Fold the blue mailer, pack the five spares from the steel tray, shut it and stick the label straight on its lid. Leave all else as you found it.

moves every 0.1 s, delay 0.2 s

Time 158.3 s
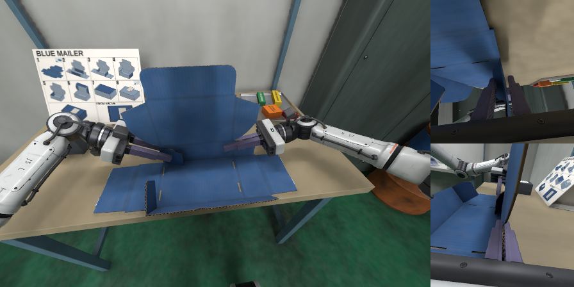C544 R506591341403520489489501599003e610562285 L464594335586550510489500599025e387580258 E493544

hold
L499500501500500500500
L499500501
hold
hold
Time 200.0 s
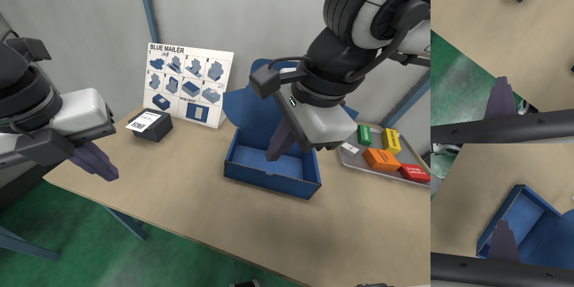C544 R527568310496598520483479596000e603517296 L443568294496598520587493549000e378520256 E489543

hold
hold
hold
hold
hold
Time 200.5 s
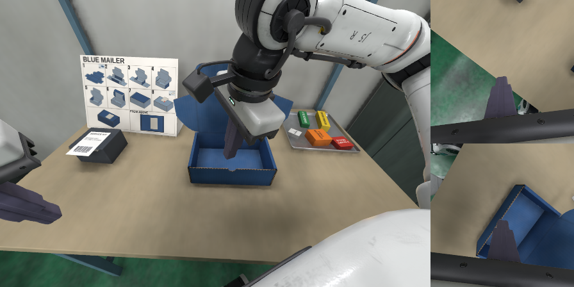C542 R507568314491598519461479590000e584518319 L430568279491598519573493568000e375521226 E475542

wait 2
R509503506499504500500 L514503515498503500500
R518506512499507501500 L527506529497507499500
R522508515499508501500 L533507535497508499500
R520507513499508501500 L532506534497508499500
R519506513499508501500 L532507534497508499500
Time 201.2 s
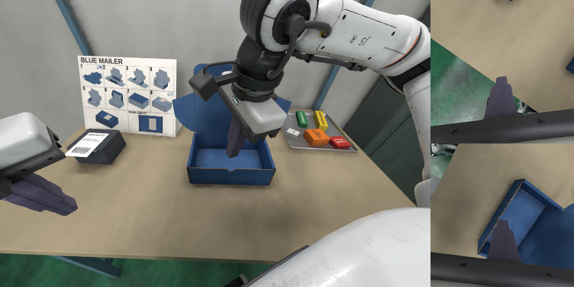C542 R511569316491598518465480592000e589520318 L435569285493598517576495565000e379520234 E475542

R520506514499508501500 L532507535497508499500
R521506514499509501500 L532507534497508499500e531497532
R521507514499509501500 L532506534498508499500e533499530
R520507514499508500500 L531506534498508499500e535502529
R520507514499508500500 L531507535498508499500
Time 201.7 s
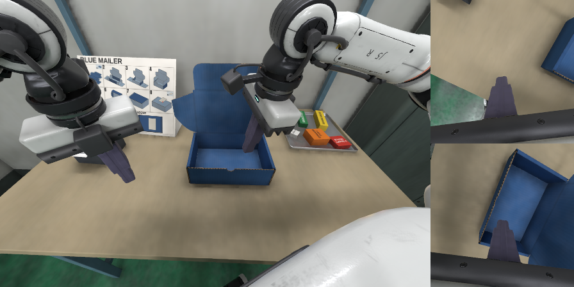C542 R523573325492598517483482597000e602527311 L455573305496600509586498552000e399520258 E475542

R520507513499508501500 L531506535498508499500
R520506513499508501500 L532506534497508499500
R520506513499508501500 L532507534497508499500
R518509512499507501500 L531508534498508499500
R512514509500505500500 L525514528499506499500
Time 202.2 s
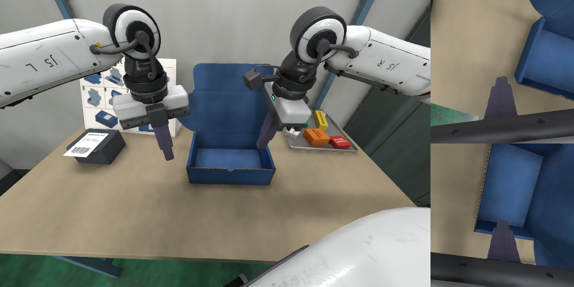C542 R533577331493598516496484599000e609530306 L471577322499600503592500540000e417522270 E475542

R506518504500503500500 L518521520500504500500
R501515501 L509518511501503500500
R500510500 L503511504
R500508500 L499508501
R500509500 L499509501
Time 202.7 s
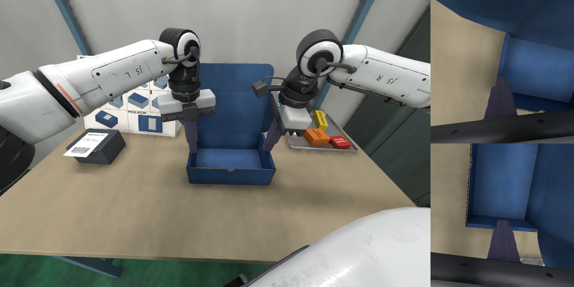C542 R539585335493599515505485599000e613534302 L483585335500600500595500530000e437527276 E475542

R500512500 L499513501
R501515500 L499515501
R501515500 L499515501
hold
hold
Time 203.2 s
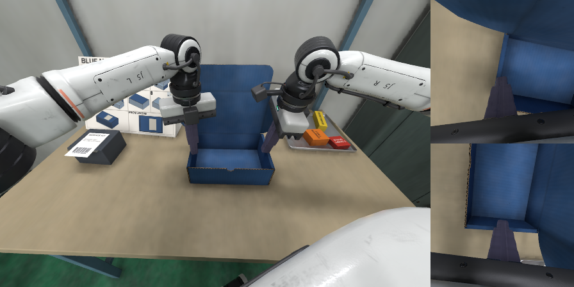C542 R539586336493598518505483598000e614535303 L483586336500600502596499530000e437528277 E475542

hold
R506493500497500500540 L498495501
R515475499495500501540 L495476501498500499540
R532472498493499505540 L483467499501503498500
R548483496491500507540 L471472497503506497500
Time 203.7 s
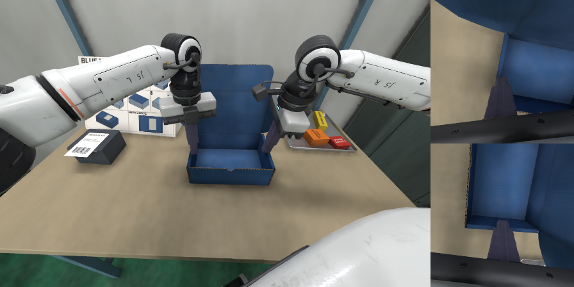C542 R541582335493599515505486599000e615534300 L483583335500600501596500530000e437525275 E475542

R551494504492506507540 L462482498504508497500
R546497511494514505540 L457486498505509496500
R539498519496523502540 L455487498505509496500
R535500526499530500521 L455488498505510496500
R533500530500533499500 L455488498505510496500
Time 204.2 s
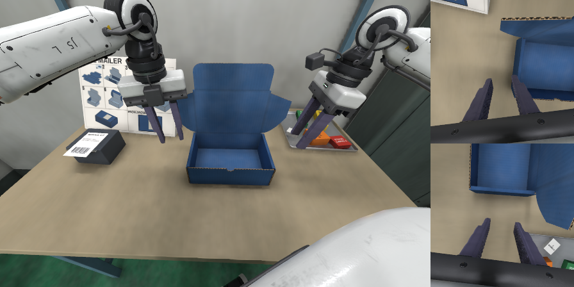C542 R565575338482598504520500598070e625538285 L464571334507599508598492516040e414521269 E475542

R532499530500534499500 L455488498505509496500
R532499530500534499500 L456487498505509497500
R532500530501533499500 L459488498504509497500
R532500530501533499500 L475493498502505498500
R531500530501533499500 L492499499
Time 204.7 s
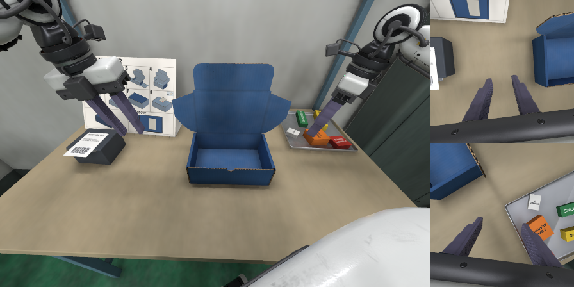C542 R584575353488599512574501567081e625538285 L439564333516597516599484497040e397523258 E475542

R531502529501533499500
R528506527501530499500
R517524518501520499500 L500500500
R506540509501510499500
R502529503
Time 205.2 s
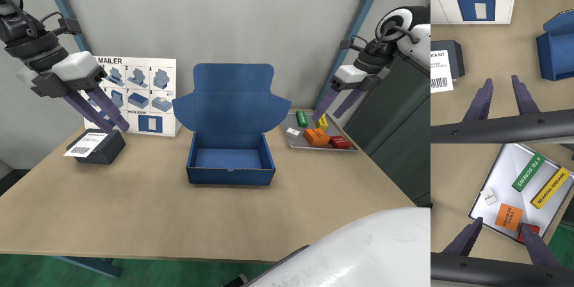C542 R600577368497599517599501515081e623537289 L435563333518597517598483494040e396523257 E475542

hold
R499500500500500500500
hold
hold
R500500505500501500500
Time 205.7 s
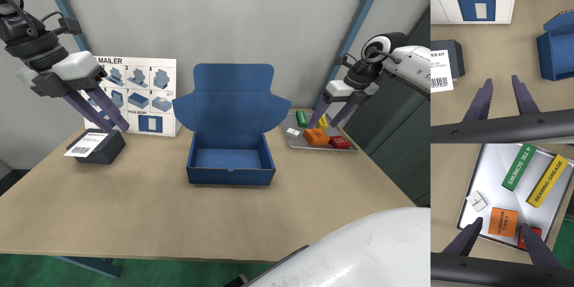C542 R601587369498599517600500509081e623538288 L435563333518597517598483494040e396523257 E475542

R501502510500503500500
R501510507 L500500500500501500500
R500519502 L500500500
R501522500
R500522500
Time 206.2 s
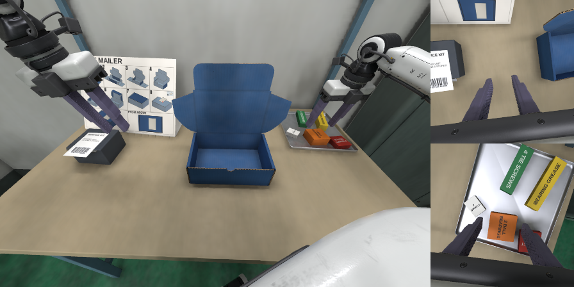C542 R601590372499599517600500506081e622538290 L435563333518597517598483493040e396523257 E475542

R499522500
R500521500500500500460
R500513500501500500460
R500504500501500500460
R501500500500500500460
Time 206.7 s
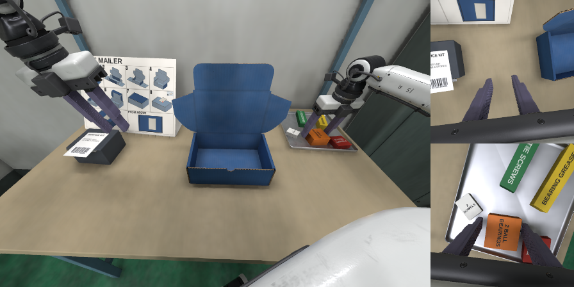C542 R601601372499599517600500506081e623539289 L435563333518597517598483493040e396523257 E475542

R500499500500500500490
R500499500500500500490
R500495500500500500490
R500472500
R499447500
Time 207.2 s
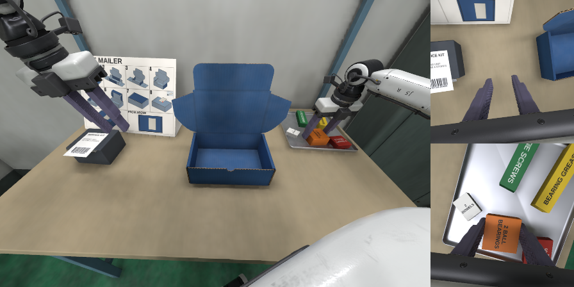C542 R601602372499598517600500506066e623539288 L435563333518597517598483493040e396523257 E475542

R496438497
R491443493
R478458481500502500500
R465472468500503500500
R458481461500503500500
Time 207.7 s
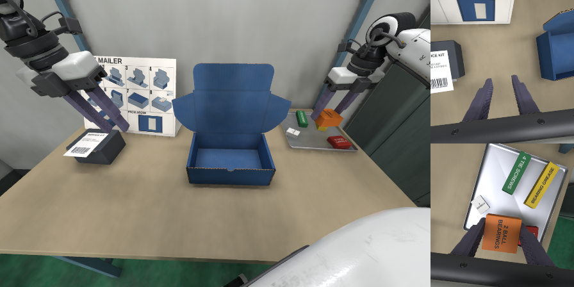C542 R596575368499598518600500505066e621537291 L435563333518597516598483493040e396523257 E475542

R455484459499503501500
R454486458499503501500
R453486458499503500500
R452488461499503500500
R450492466499503501500e484491520
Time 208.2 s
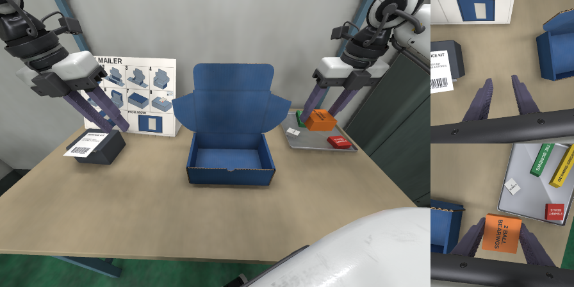C542 R575567348500598518600500500066e622536290 L435563333518597516598483493040e396523257 E475542

R445501477e479490527
R441508487499500500500e469490535 L500500500
R439514493e463491537
R438515495e459495536
R438514495e455493533
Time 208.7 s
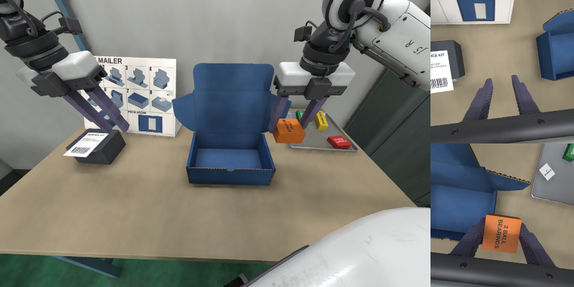C542 R545567336501598517600499496066e612532303 L435563333518597516598483493040e396523257 E475542

R439516496e455488527
R449523497
R462533498
R479546499
R494553499
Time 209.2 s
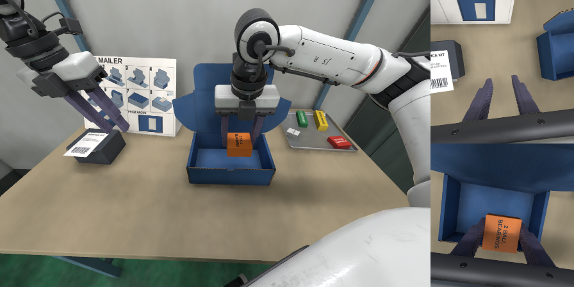C542 R513581334501599517600499496066e585530321 L435563333518597517598483493040e396523257 E475542

R500540499
R501522500
R500513500
R500512500
R500507500
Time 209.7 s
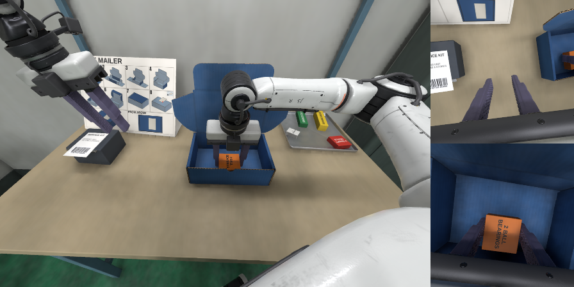C542 R511600334501598517600500497066e585538322 L435563333518597517598483493040e396523257 E475542

hold
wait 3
R500500500500500500514
R500500500500500500508
hold
hold
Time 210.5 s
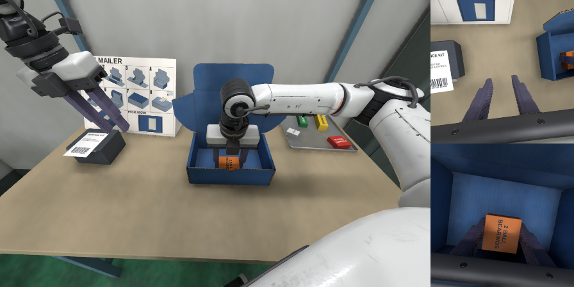C542 R511603334501598517600500497066e585539322 L435563333518597517598483493040e396523257 E475542

hold
hold
R501485500
R500457500e499480500
R505443500501500500480e501474498
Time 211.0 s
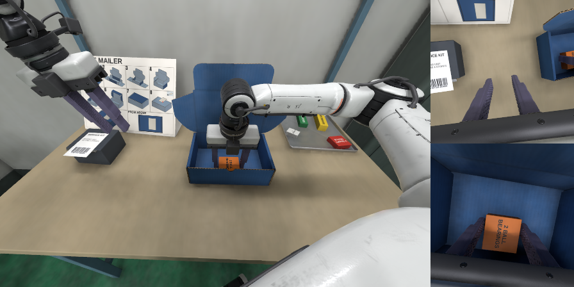C542 R511602334501599517600500497074e585538322 L435563333518597517598483493040e396523257 E475542

R514447499502500500500e509478494
R531464500504500500500e526487486
R550482501507500499500
R563493501509500499500
R566496500510500500500
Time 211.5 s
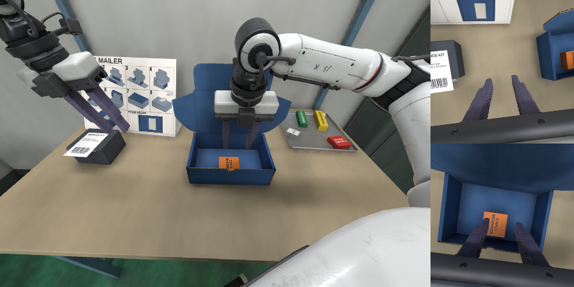C542 R521577334500597523600501497054e597530315 L435563333518597517598483493040e396523257 E475542

R566497501509500499500
R565497503509501499500
R561498513507502499500
R554499528504504499500
R548499541502505499500
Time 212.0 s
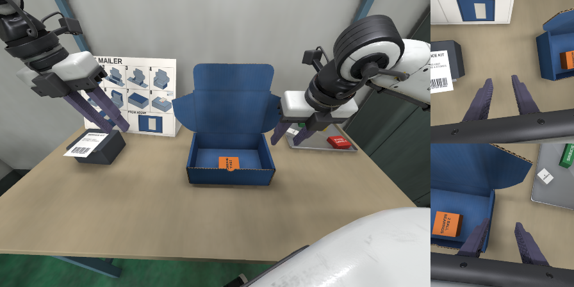C542 R557575335501592540600501496054e626538283 L435563333518597517598483493040e396523257 E475542

R546500548501506499500
R546500550500506499500
R545499551500506499500
R544499551501506499500
R543499551501506499500
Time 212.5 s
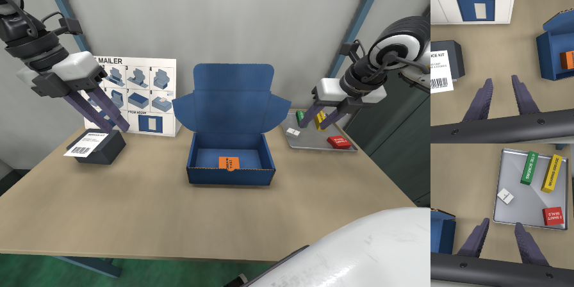C542 R584575358505591541599500486054e628538279 L435563333518597517598483493040e396523257 E475542

R544499551501506500500
R544500551501506500500
R543501551502506499500
R542501551502506499500e478493532 Le500501500
R534513541501505499500
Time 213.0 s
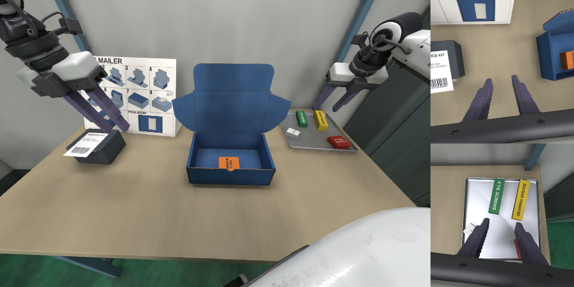C542 R609574385509591540597501476054e621537292 L435563333518597517598483493040e396523257 E475542

R519533525501503499500
R508538512501502498500
R502520505
hold
R499500500
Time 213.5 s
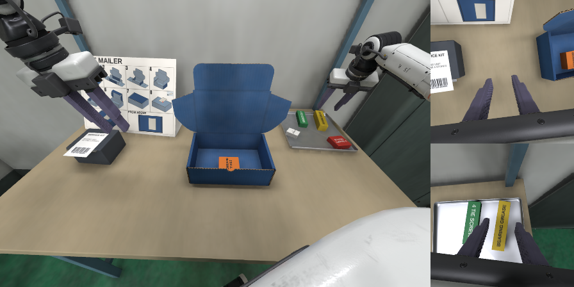C542 R622587400513591539595500469054e616537299 L435563333518597517598483493040e396523257 E475542

hold
R500506500
R499514500
R499521500
R500523500
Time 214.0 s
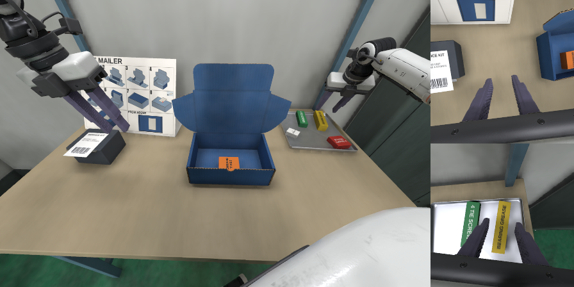C542 R622588400513591540595499469054e616538299 L435563333518597517598483493040e396523257 E475542

R500522500
R500522500
R500517500500500501460
R500508500500500501460
R500501500500500500460
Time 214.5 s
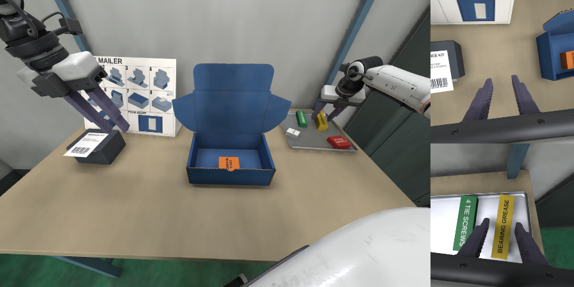C542 R622601400513591540595500469054e617540298 L435563333518597517598483493040e396523257 E475542

hold
hold
R500500500500500500460
hold
hold
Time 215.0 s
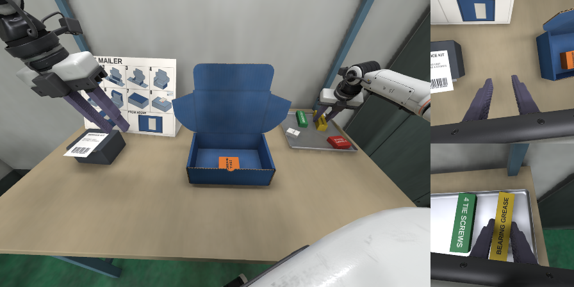C542 R622602400513591540595500469032e617540298 L435563333518597517598483493040e396523257 E475542

R500485500
R500458500
R497441498
R494441494500499500500
R484457483500498500500
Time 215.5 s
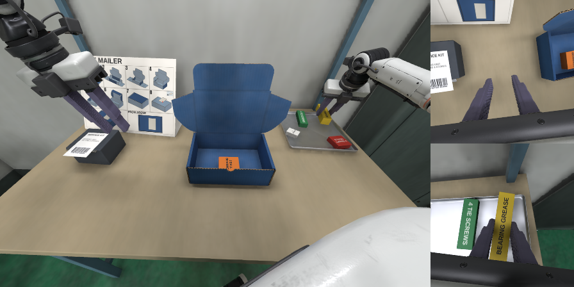C542 R622586400513591540595500469032e616538299 L435563333518597517598483493040e396523257 E475542

R470478467500496500500
R462493456500495500500
R457500451499494500500
R455502450499494501500
R454502450499494501500
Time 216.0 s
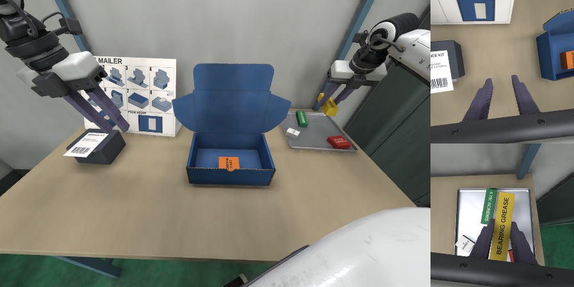C542 R605574382511590542597499477031e624538287 L435563333518597516598483493040e396523257 E475542

R455502450498494501500e509504483
R455502450498494501500e506504488
R454502449499494501500e504503492
R454501449499494501500e502501496
R454502451498494501500e499499505
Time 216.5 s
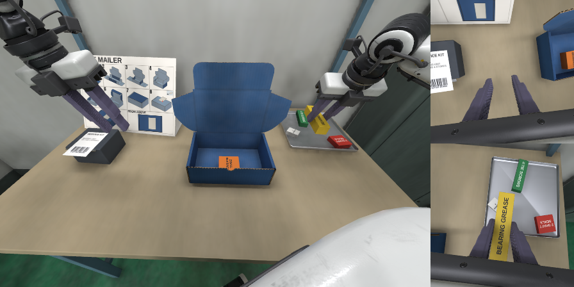C542 R580574354506590543599500487031e628539277 L435562333518597516598483493040e396523257 E475542

R453502454498494501500
R448502466499495500500
R442502483e471487552
R436502496e456483564
R433501503e445483563
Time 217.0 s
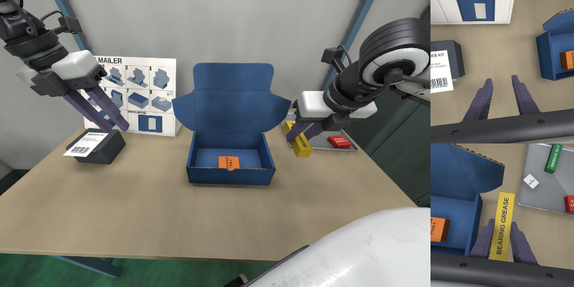C542 R552575335502590543600499496032e621536291 L435563333518597517598483493040e396523257 E475542

R433501505e441485554
R434500505500499501500
R434500505e437487534
R433501505e437483525
R439506505e443488517
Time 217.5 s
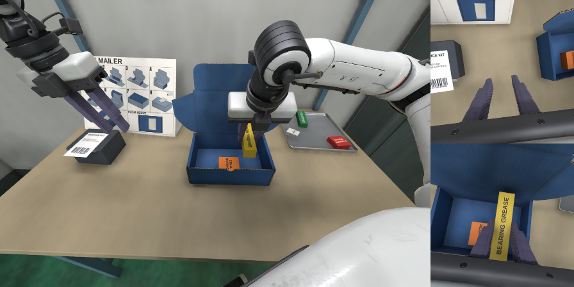C542 R516575338503591542600499496031e587527320 L435563333518597517598483493040e396523257 E475542

R450516504e454498511
R466533503
R485551502
R497551501
R501533500
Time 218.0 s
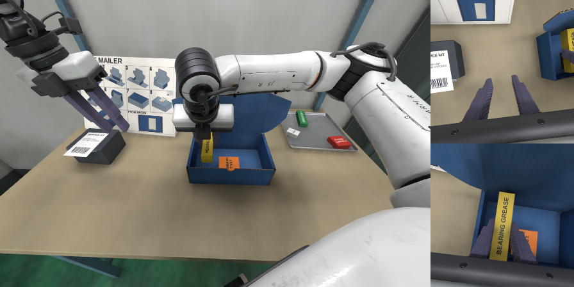C542 R493589340502591542600499496031e565529327 L435563333518597517598483493040e396523257 E475542

R501518499
R500514499
R500511500
hold
hold
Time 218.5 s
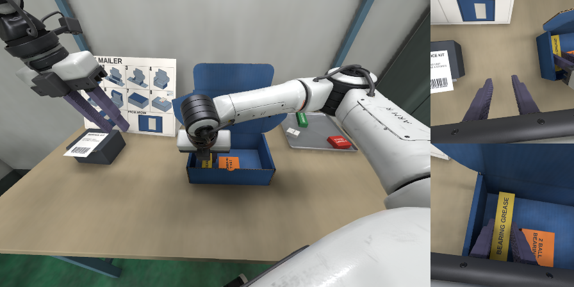C542 R493601340502591542600500496031e566536327 L435563333518597517598483493040e396523257 E475542

hold
R500500500500500500514
R500500500500500500508
hold
hold
hold
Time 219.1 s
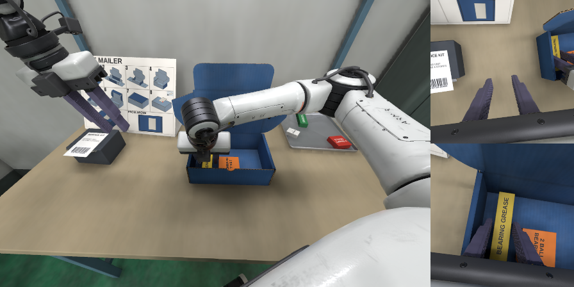C542 R493602340502591542600500497040e566536327 L435563333518597517598483493040e396523257 E475542

hold
R500495500
R500472500
R502449500500500500517e503473497
R509444499e509471495
R519453498e519479494
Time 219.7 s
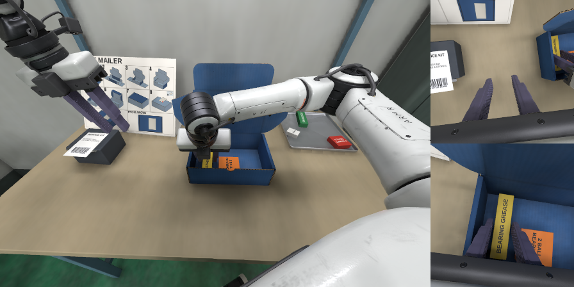C542 R493596340501591542600500497039e566533327 L435563333518597516598483493040e396523257 E475542

R538473497e537492491
R555490496e555501485
R564498495e564507477
R565499495e565510469
R565499495
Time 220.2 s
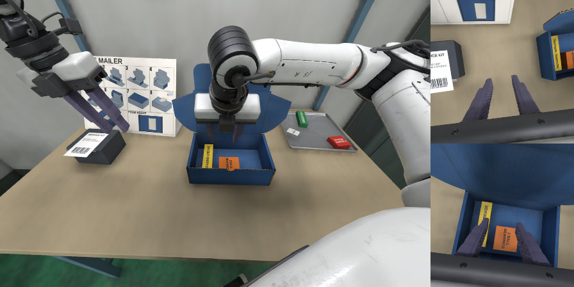C542 R513576338501591542600501497056e590526319 L435563333518597517598483493040e396524257 E475542

R565499494
R565499495
R564499497
R557499510500502499500
R549499526500503499500
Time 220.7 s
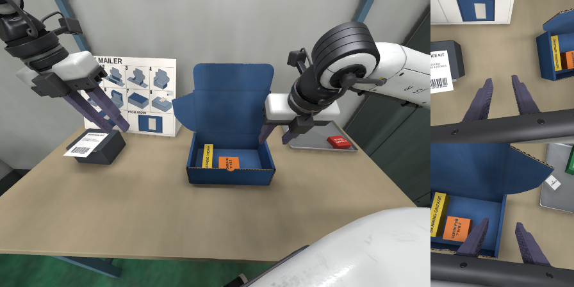C542 R549575335501591542600501497056e622536290 L435563333518597517598483493040e396523257 E475542

R541500542499504499500
R535500552500505499500
R532500557500506499500
R532499558501506499500
R532499558501506500500
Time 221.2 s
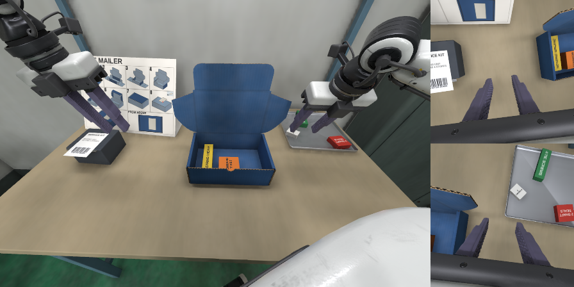C542 R573575354504591541600500490056e626538283 L435563333518597517598483493040e396523257 E475542

R532499558501505500500
R531499558502505499500
R531500558502506499500e480492527
R531501557501506499500e477491528
R529505553502505499500e475493529
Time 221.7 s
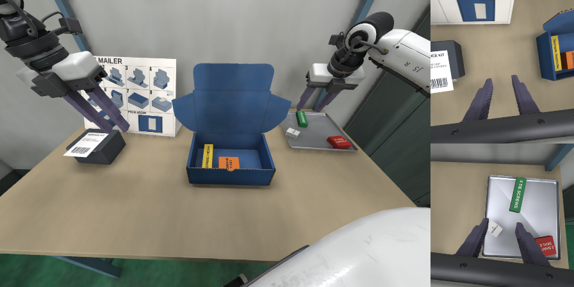C542 R591575385508591540598500480056e618535296 L435563333518597517598483493040e396523257 E475542

R519524537502503499500e484501517
R510539520502502499500
R504529508
R500511503
hold
